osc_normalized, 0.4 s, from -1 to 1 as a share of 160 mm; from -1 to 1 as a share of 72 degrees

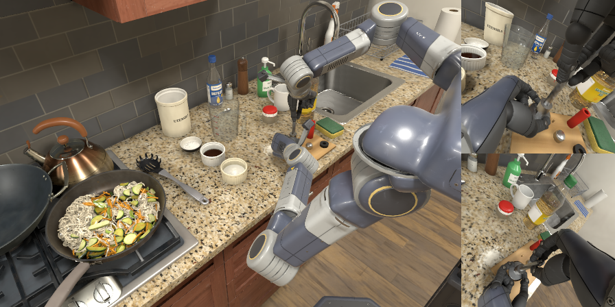R 503 -95 177, 1 0 -100, 42 -91 0, 3, tips 14 36 124, 23 54 125, 6 54 125, -10 43 56, -22 41 51. L 504 -92 79, 23 -84 -49, -97 -26 -1, 17, tips 18 -25 124, 16 -68 125, 6 -45 64, -10 -42 57, -22 -41 52. Base. Camera -38 622 759, 60 -48 -64, -66 -75 -4

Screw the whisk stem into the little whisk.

[0.003, 0.002, -0.001, -0.004, 0.000, -0.119, 1.00, 0.000, 0.000, 0.000, 0.000, 0.000, 0.000, 0.000, 0.000, 0.000, 0.000, 0.000, 0.000, 0.000, 0.000, 0.000, 0.000, 0.002, 0.000, 0.000, 0.000, 0.000, 0.69, -0.001, 0.012, 0.006, -0.002, -0.014, 0.002, 0.000, 0.008, 0.025, 0.001, 0.010, 0.025, 0.005, 0.011, 0.030, 0.000, 0.000, 0.000]
